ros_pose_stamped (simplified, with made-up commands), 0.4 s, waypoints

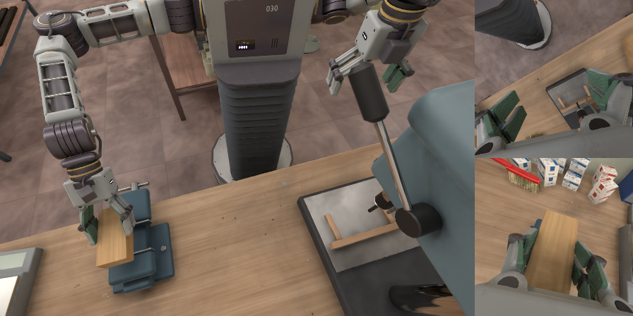R 707 -403 1108, 65 15 -75, 22 -97 0, 68. L 472 186 1296, 0 0 -100, 0 100 0, 112. Camera 848 -85 1655, -51 -1 -86, 4 100 -4
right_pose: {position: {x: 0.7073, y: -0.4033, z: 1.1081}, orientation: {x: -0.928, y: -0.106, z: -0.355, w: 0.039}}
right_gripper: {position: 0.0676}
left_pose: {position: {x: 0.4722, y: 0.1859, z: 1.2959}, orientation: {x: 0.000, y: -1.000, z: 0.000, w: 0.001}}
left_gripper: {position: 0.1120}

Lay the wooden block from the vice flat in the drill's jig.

right_pose: {position: {x: 0.6977, y: -0.3614, z: 1.1069}, orientation: {x: -0.921, y: -0.156, z: -0.351, w: 0.060}}
right_gripper: {position: 0.0582}
left_pose: {position: {x: 0.4722, y: 0.1860, z: 1.2959}, orientation: {x: 0.000, y: -1.000, z: 0.000, w: 0.001}}
